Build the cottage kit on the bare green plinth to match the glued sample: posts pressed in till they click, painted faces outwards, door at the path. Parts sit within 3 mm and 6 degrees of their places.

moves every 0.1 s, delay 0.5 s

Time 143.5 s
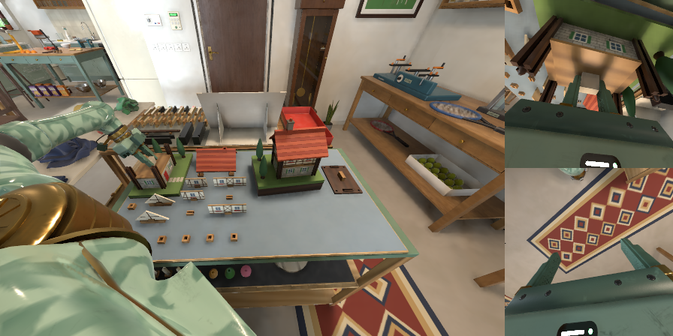C542 R620576182500600500534500594110e576500128 L402608377543590502494500600029e387544306 E539542

L500501500500500500513
L500500500
hold
L500498500
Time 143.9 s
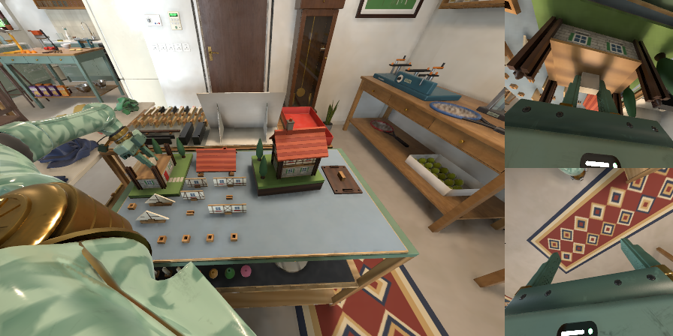C542 R620576182500600500534500594110e576500128 L402609377543590502494500600029e387544306 E539542

L500493500
L500486500e499504496
L501475499e496502495
L503468498500500501503
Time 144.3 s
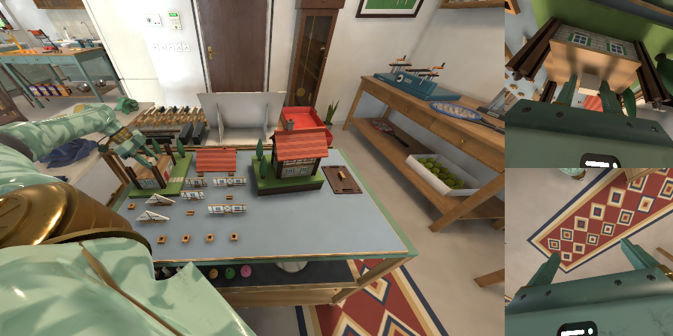C542 R620576182500600500534500594110e576500128 L402610377543590502494500600042e387544306 E539542

L512475496499500504500
L523487494499500507493
L534500491499501510500
L542509488500501512497
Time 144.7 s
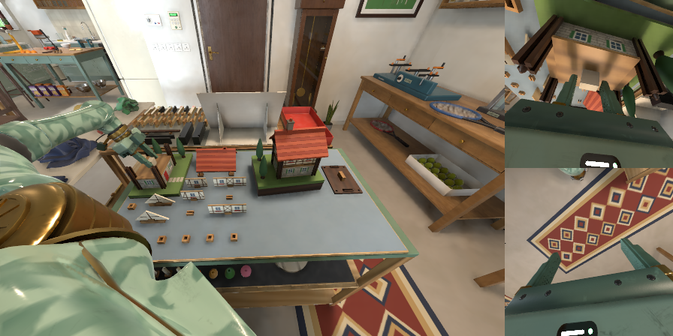C542 R620576182500600500534500594110e576500128 L402606377543590502494500600042e387545305 E539542

L547514487500501513500
L549514486499501514497
L549514487499501514500
L547515487499501514500
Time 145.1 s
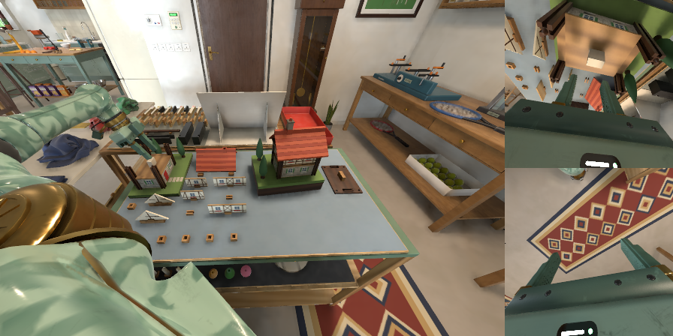C542 R620575182500600500534500594110e576500128 L408596376537593502494500600038e385543302 E539542

L538520489499501511500
L528523492500500508500
L515521496500500504500
L505516498500500501503
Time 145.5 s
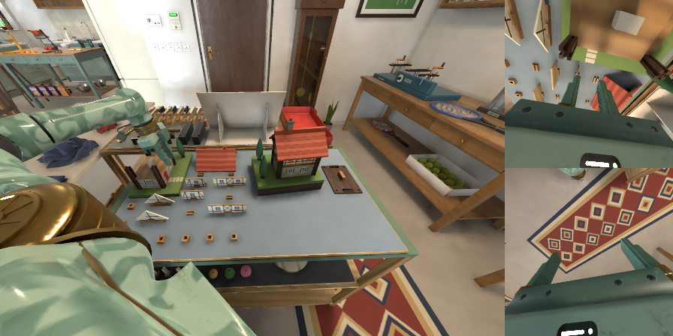C542 R620576182500600500534500594110e576500128 L427601371518598501495500600032e386541305 E539542

L500508499
L500502500500500500496
L500500500
hold
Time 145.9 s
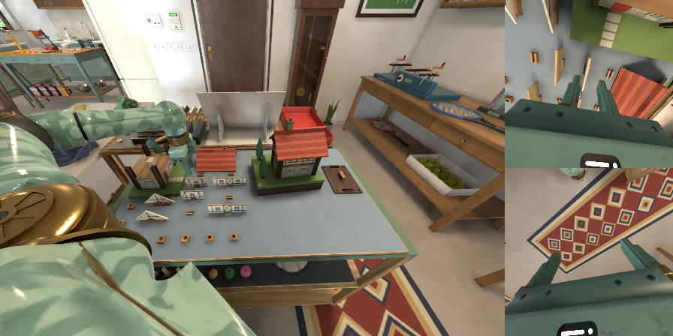C542 R620576182500600500534500594110e576500128 L443610366501600500496500600032e393541315 E539542

hold
hold
L499503499
L499508499500500499493
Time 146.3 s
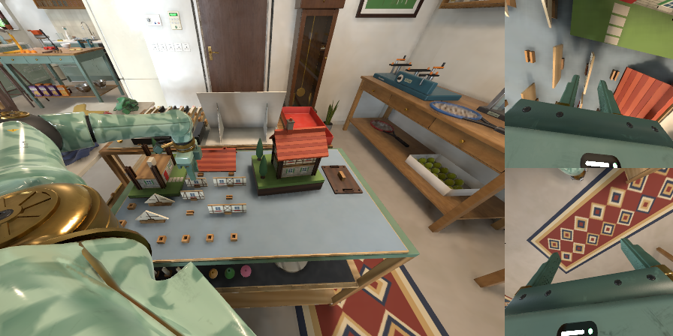C542 R620576182500600500534500594110e576500128 L445614366500600500496500600033e395541317 E539542

L499514499
L500518499500500500490
L500515500
L500511500
hold
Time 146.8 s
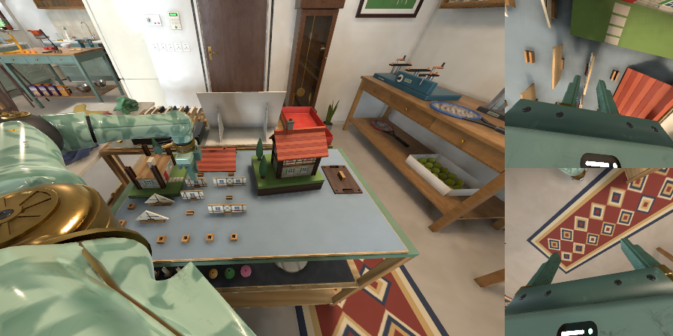C542 R620576182500600500534500594110e576500128 L445615365500600500496500600030e395541317 E539542

hold
hold
L500500500500500500480
hold
